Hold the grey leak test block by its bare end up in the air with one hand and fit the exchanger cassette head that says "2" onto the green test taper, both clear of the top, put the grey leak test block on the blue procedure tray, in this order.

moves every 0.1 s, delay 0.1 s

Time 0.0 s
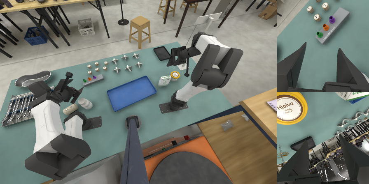C563 R561631367447574541419471449075 L404630327494569572574552457075

hold
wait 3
R495499511501498498500 L496497506500504506481
R487499522502495497500 L492494512499509512500
R473497535503490496500 L490491517499515518500
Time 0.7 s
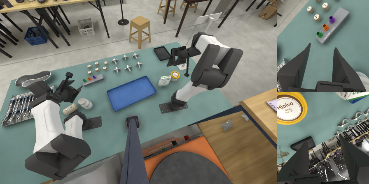C563 R561631367447574541419471449075 L404630327494569572574551456056

R460495548505485494500 L487487522500519523500
R449494554507483494500 L486483524501521527500
R441494554509482494500 L486485524502522528500
R435496550509483495500 L486488523501523528500
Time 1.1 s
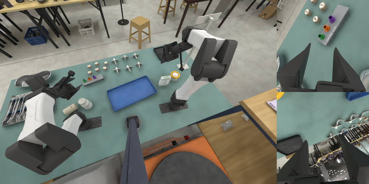C563 R550631376443575533428473437075 L402630331496571570561557445056

R431498545509483495500 L486489523501523528500
R427500539508484496500 L486490523501523528500
R425502534508485497500 L487490524501524528500
R422504527508486497500 L487491523501524528500
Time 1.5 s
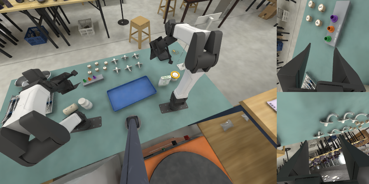C563 R529630387439575526442480421075 L400629336497572569537565434056

R421505521508486498500 L486491523501524528500
R419506515508487498500 L486492523501523528500
R418507509508487499500 L487493523501523528500
R419508504508488500500 L487493523500523527500
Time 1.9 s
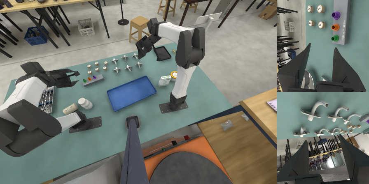C563 R503631391436575518459486410075 L398628342497572569505569428056

R419509499507488500500 L486494523500523527500
R420510495507489501500 L485494523500523527500
R419510491507489501500 L486495523500524527500
R420511484507489502500 L486497523500524527500
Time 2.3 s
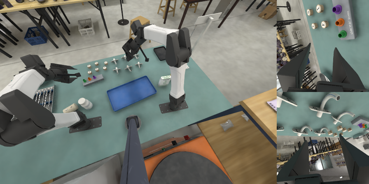C563 R480633388433574511474491404075 L396628347497572569477567429056

R421512479506489502500 L487497523500524526500
R423512475506490502500 L486498523500524526500
R424513472506490503500 L486498523500524526500
R426513469506490503500 L486498524501524526500
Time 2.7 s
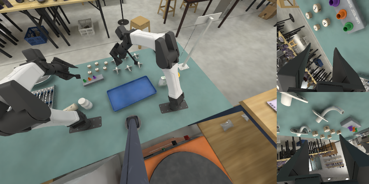C563 R457636380431572504488495401075 L394628352498573568450558436056

R428514465506490503500 L486498524501524526500
R432514463505491503500 L486499524501524526500
R437514462505492504500 L486499524501524526500
R447513466504494503500 L486499524501524526500
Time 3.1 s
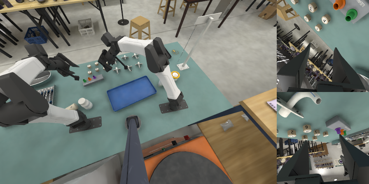C563 R438638367429571498502499400075 L392629357499573568427546449056

R458511474503496503500 L486499524501524526500
R469509486503498502500 L486499525501524526500
R478507495 L486500525500524526500
R485506501 L486500526500524526500
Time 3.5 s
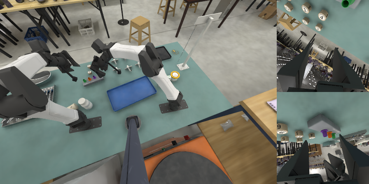C563 R427641357428569494510501400075 L390630362499573568411530466056

R490506504 L486501525501523526500
L487501524501523525500
L487502522501521523500
L488500520501517519500
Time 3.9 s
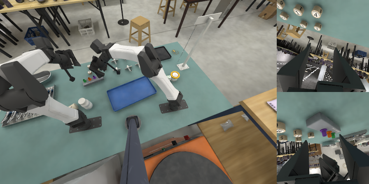C563 R426640357428569494510502400075 L388631366499574567402512486056

L490498518502513516500
L491497515
hold
hold
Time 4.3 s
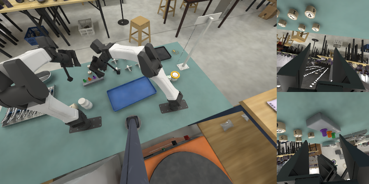C563 R426640357428569494509502400075 L387632369499574567400501497056

hold
R486511504504499501500
R480517504506496502500
R473524504508494502500
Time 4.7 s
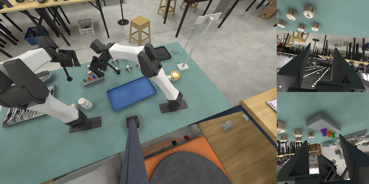C563 R425641357428569495509502400075 L386632369498574567400499499056

R471530503509493502500 L496496510502501503500
R474531502
R479530501506497501500
R487532500503500500500
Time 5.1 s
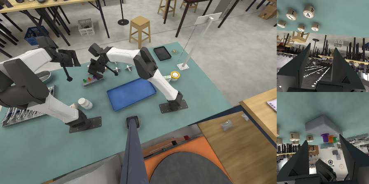C563 R420647357428569493514506401075 L386632369498574567400499499056

R492531499502500499500
R493517494502497502500
R494505487503493504500
R498503480502490503500
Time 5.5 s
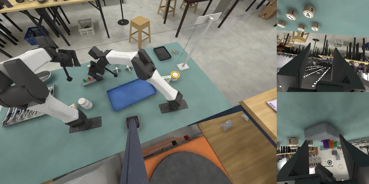C563 R418651357427568494515507401075 L386632369498574567400499499056

R500497474502488504500
R498487475503488505500
R499488473501488504500
R499488475
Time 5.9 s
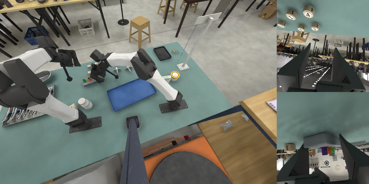C563 R419654354427568492520509402075 L386632369498574567400498499056

R499489478
hold
hold
hold
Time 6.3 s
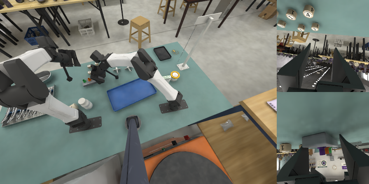C563 R419654352427568489523510403075 L386632369498574567400498499056

R501488480499494502500
R503487477498492502485
R505487474498491502500
R506486475498491502460
R505485480499493502460
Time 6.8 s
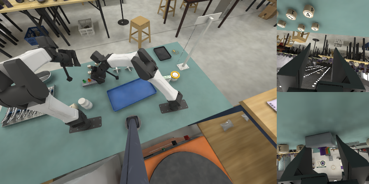C563 R420654350428568487526509404060 L386632369498574567400498499056

R502485484499494502490
R500485488500495502490
R499485489500496502490
hold
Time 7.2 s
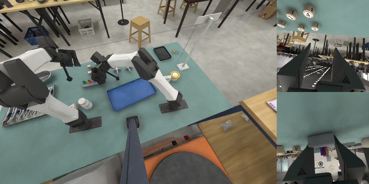C563 R421654347429568484528508404050 L386632369498574567400498499056

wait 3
R495471493501496505500 L496497509
R493456497501496506500
R500440503502498507500
R511426510502499507500
R528425517503501508500
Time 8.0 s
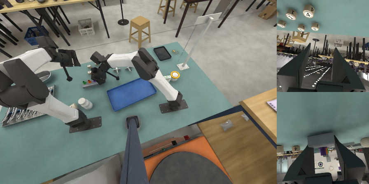C563 R421653347429569484529507404050 L386632369498574568400498499056

R545429521503503508500 L497498509
R563440524502505506500 L504499513501501502500
R575455523500505502500 L513501518502503501500
R573464521500504501500 L527504527502506501500
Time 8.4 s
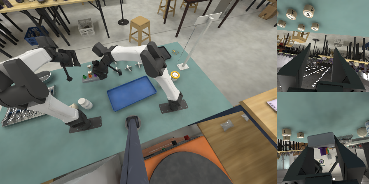C563 R432638352427567488524509403050 L386632369498574567400498499056

R570466518500503501500 L540507535502509501500
R569464515500502502500 L549508541503512501500
R569460513500502503500 L556509545503513501500
R566459513501502504500 L559509546504514500500
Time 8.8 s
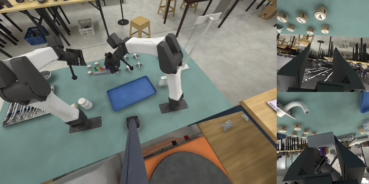C563 R451633359428569493517508402050 L395635374504575567400499507056

R562462511501502504500 L561509546504515500500
R551469506 L560509544504516500500
R541476502500499503500 L556509540504516500500
R528483497 L546508531502514500500
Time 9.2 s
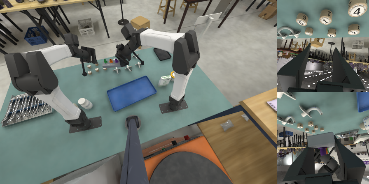C563 R471623367426567500509510401050 L416639385517574565403499525056

R519488494499497502500 L536508522500512500500
L525506514499509500500
L517505508
hold
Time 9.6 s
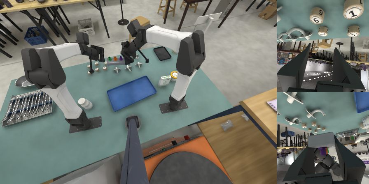C563 R478621368426568501508510401050 L427641392523574564406499535056

L508506501
hold
hold
L504511509499501501500
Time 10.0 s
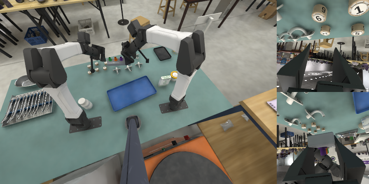C563 R478621368427568500509509401050 L429641393524573564407499537056

L504516517501499502500
L505525521500498503500
L506532523500497504500
L506534523
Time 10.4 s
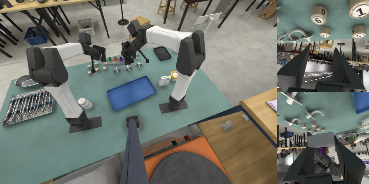C563 R478621368427568500509509401050 L429643394524574563407499537056

L505531522
L504524521
L503515519
L503508517
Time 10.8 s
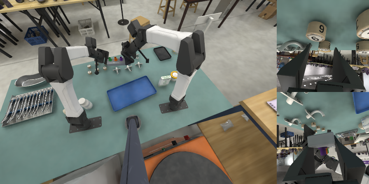C563 R478621368427568500509509401050 L431655397521577560407497537056

hold
hold
L502500512503499500460
L502501511503499500460
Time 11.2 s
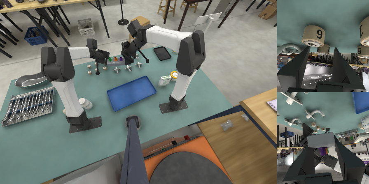C563 R478621368427568500509509401050 L431656399521576562407497536056

L502501510503499500460
L502502510502499500470
hold
hold
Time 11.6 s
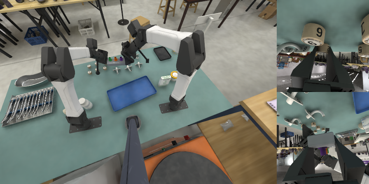C563 R478621368427568500509509401050 L431656400521575562407496536027

L501483506502499500500
L501463503
L502442500
L504423497502498500500
L509408489503497500500
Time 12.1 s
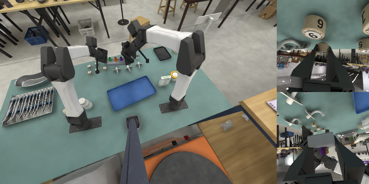C563 R478621368427568500509509401050 L431652400521576562407497536027

L515400481503495500500
L522404469501493500500
L527415459499491500500
L530426450497488500500
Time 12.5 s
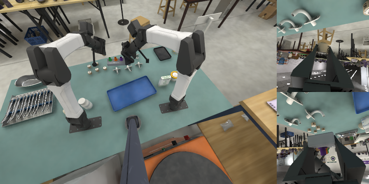C563 R478621368427568500509509401050 L435627398520572566406495534027

L530434445496486500500
L529437443497484500500
L527440444498484500500
L522456446498484501500
